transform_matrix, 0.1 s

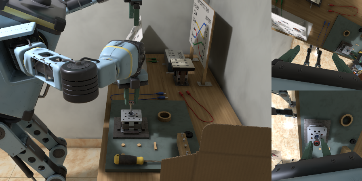R 416 -290 150, 1 1 -100, 99 13 1, 27. L 482 46 376, 0 0 -100, 0 -100 0, 110. Base. Camera 232 -1248 734, 18 86 -48, 98 -19 3
right matrix: -0.132 0.991 0.008 0.416 0.991 0.131 0.009 -0.290 0.008 0.009 -1.000 0.150; gripper: 0.027
left matrix: 1.000 0.001 0.002 0.482 0.001 -1.000 -0.001 0.046 0.002 0.001 -1.000 0.376; gripper: 0.110
base: 0.000 0.000 0.000

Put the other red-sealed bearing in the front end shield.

right matrix: -0.132 0.991 0.008 0.416 0.991 0.132 0.009 -0.290 0.008 0.009 -1.000 0.150; gripper: 0.035
left matrix: 1.000 0.000 0.002 0.482 0.000 -1.000 -0.001 0.046 0.002 0.001 -1.000 0.375
